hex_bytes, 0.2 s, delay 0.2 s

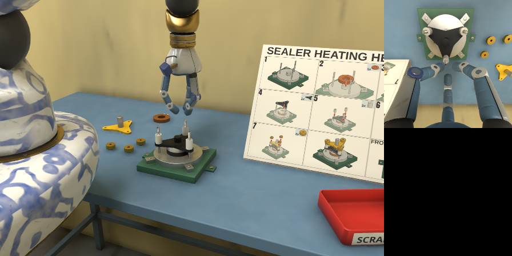R -22 275 772, 0 100 0, -61 0 79, 19, tips 0 -17 146, 15 9 147, -15 8 147. Base. Camera 404, 0 39 92, 100 0 0

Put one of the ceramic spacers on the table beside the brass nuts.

7FC7FD803800800800DE1800800800800800800800800800800800800
